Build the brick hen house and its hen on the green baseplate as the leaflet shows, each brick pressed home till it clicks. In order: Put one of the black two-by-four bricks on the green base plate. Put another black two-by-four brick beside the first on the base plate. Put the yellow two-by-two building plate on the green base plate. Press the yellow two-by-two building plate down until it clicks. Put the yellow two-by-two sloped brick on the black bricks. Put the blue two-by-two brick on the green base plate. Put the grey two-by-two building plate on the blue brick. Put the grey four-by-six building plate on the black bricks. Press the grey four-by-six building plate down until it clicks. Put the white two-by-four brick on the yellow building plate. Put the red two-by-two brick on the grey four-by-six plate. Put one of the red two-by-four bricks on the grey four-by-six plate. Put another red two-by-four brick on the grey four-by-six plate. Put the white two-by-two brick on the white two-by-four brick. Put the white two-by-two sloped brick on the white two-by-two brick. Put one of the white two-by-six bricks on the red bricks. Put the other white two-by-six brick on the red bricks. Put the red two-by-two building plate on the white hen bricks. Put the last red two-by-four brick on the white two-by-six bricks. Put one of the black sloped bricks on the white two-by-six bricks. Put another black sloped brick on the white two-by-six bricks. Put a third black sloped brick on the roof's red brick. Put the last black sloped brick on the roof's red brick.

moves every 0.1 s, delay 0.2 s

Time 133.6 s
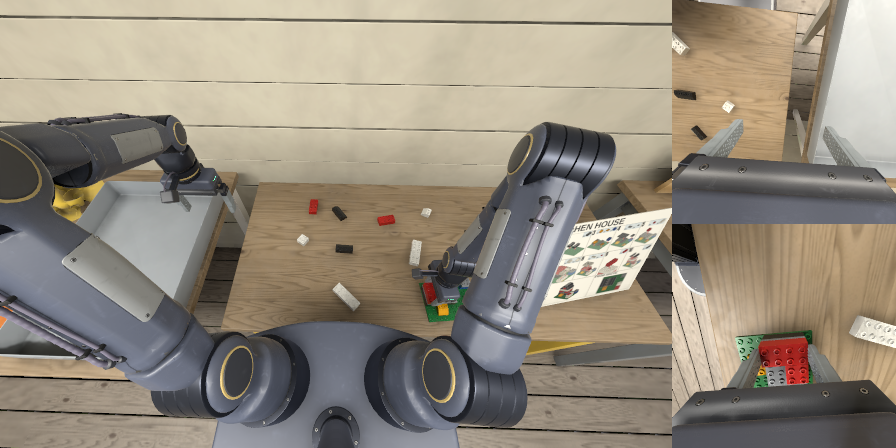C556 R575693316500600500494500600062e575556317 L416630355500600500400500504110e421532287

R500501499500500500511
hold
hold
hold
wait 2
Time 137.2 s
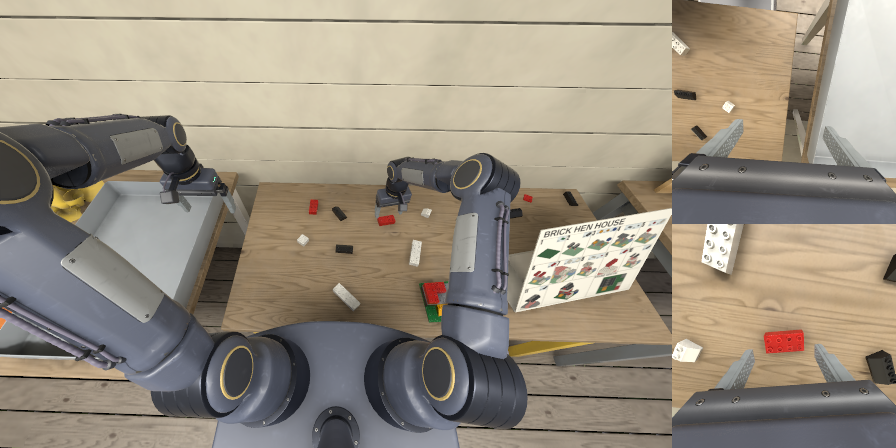C556 R550692393500600500402500482082e570585333 L416630355500600500400500504110e421532286

R500513498
R500520498
R500520499
R500516499
R501510499
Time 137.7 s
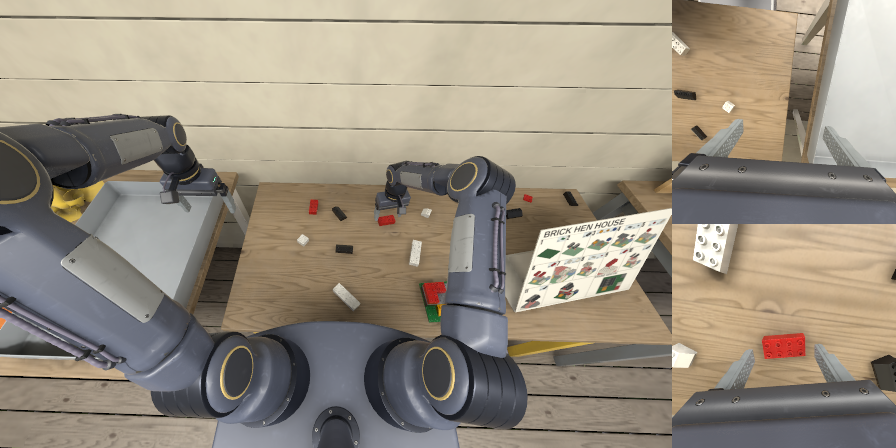C556 R550698392500600500402500482082e569590335 L416630355500600500400500504110e421532286

R500505499
hold
hold
hold
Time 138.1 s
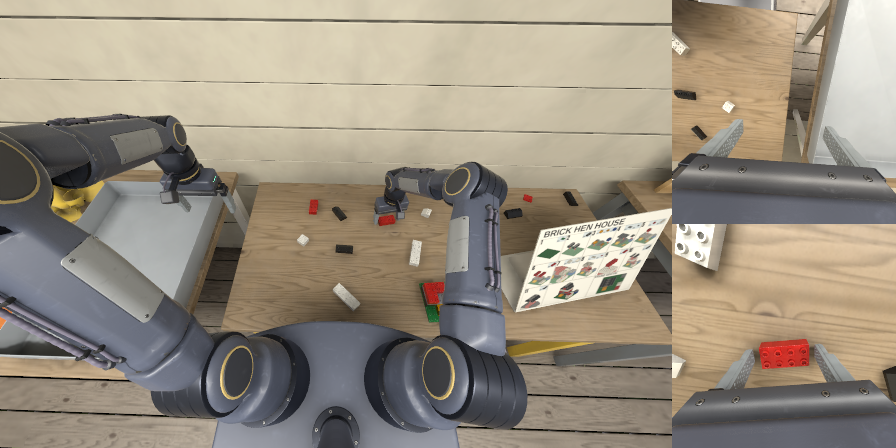C556 R550702392500600500402500482082e569592335 L416630355500600500400500504110e421532286

hold
R500499499500500500460
R500499499500500500460
R500499499500500500460
hold
R501499499500500500460
R501499500500500500490
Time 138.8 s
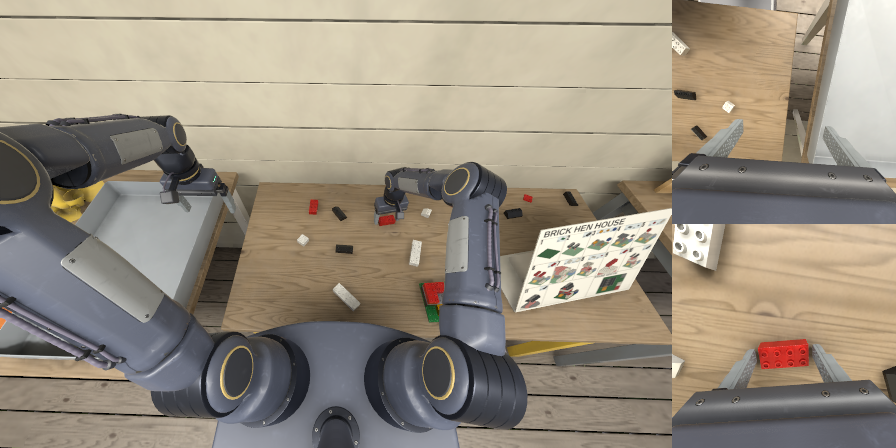C556 R550702392500600500402500482070e568592335 L416630355500600500400500504110e421532286

R501499500500500500490
R500499499500500500490
hold
hold
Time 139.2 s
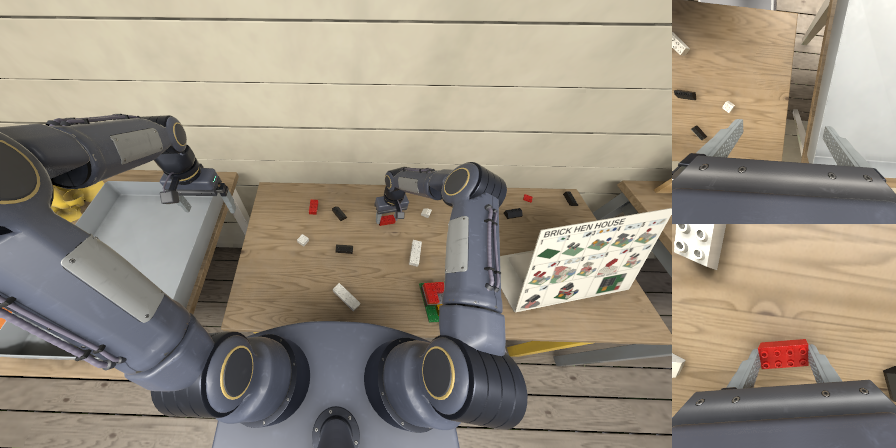C556 R550702392500600500402500482062e568592335 L416630355500600500400500504110e421532286

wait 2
R500492499
R502483496501501500500
R509475484501505500500
R517473469500512500500
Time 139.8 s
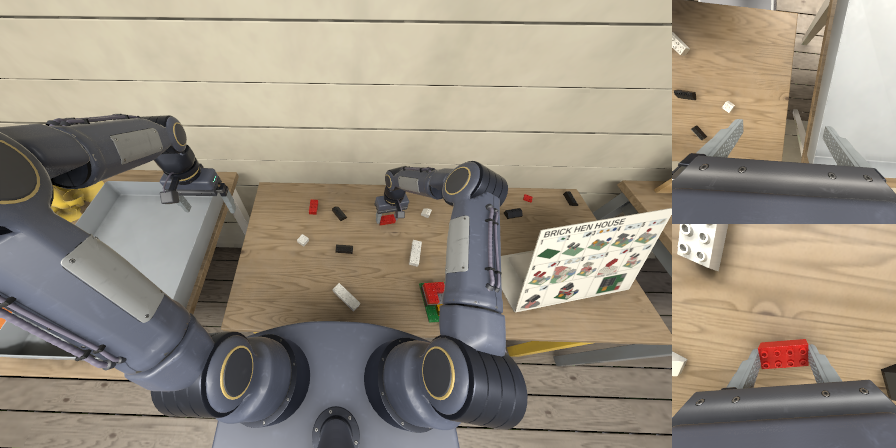C556 R550699392500600500402500482062e569589334 L416630355500600500400500504110e421532286

R525475455499524501500
R529481448499534501500
R531485445499540500500e514461475
R531487443499543500500
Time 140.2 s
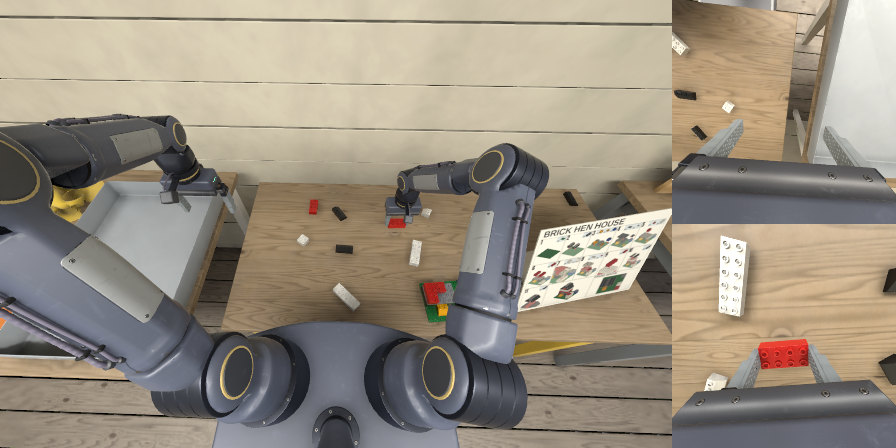C556 R557690379500600501400500507062e574576329 L416630355500600500400500504110e421532286

R531489443499543500500
R531490444500543500500
R531490444500543500500
R531491444499542500500
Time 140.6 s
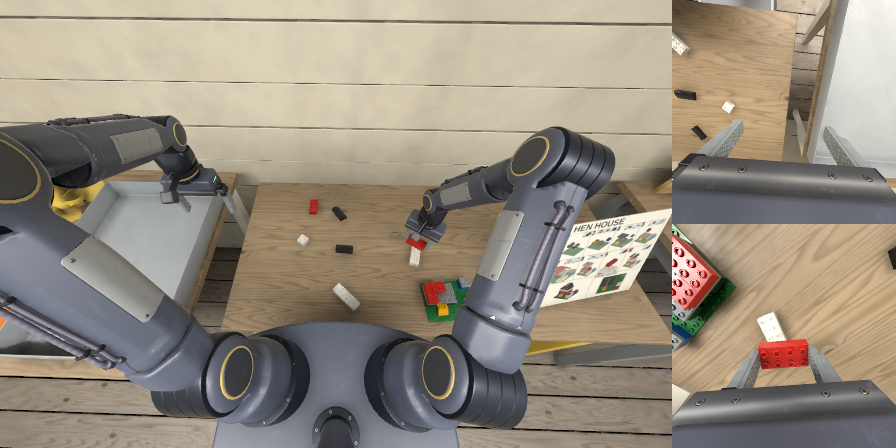C556 R570685355500600500423500563062e578560318 L416630355500600500400500504110e421532287

R531493444499540500500
R530495445500538500500
R527501450500528500500
R523507459499516500500
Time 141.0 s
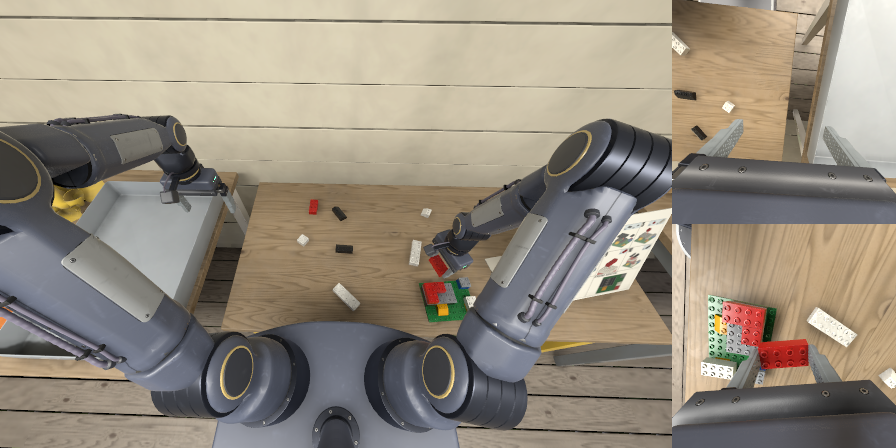C556 R584681329500600501479499598062e582548305 L416630355500600500400500504110e421532287

R514513476499507500500
R505515490
R500510497
R500503499
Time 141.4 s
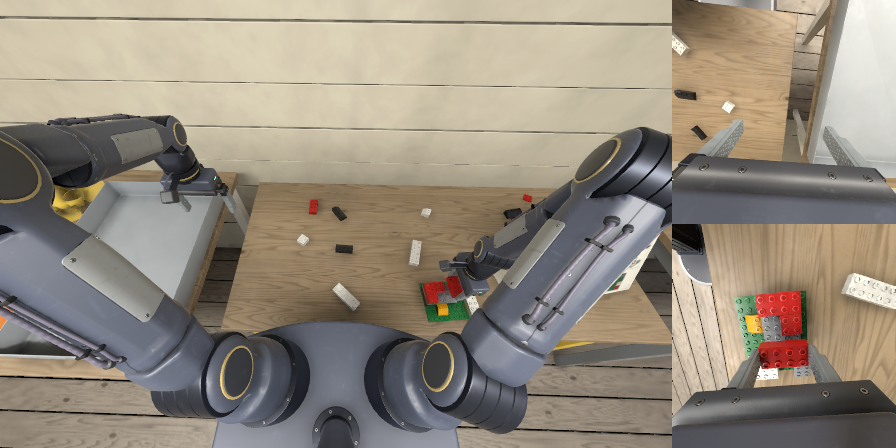C556 R590686317499600500495500600062e587550304 L416630355500600500400500504110e421532287

hold
hold
hold
hold
R499499500
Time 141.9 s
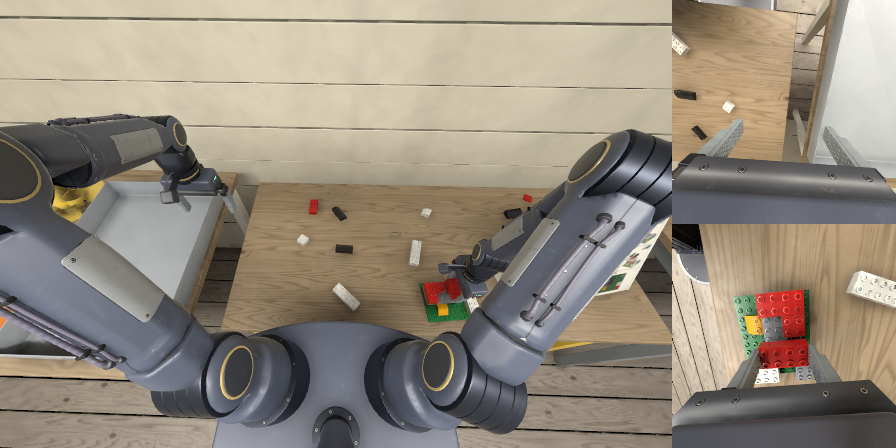C556 R590687317500600500494500600062e587551304 L416630355500600500400500504110e421532287

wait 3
R501501499
R502503499
R501508500
R500511499
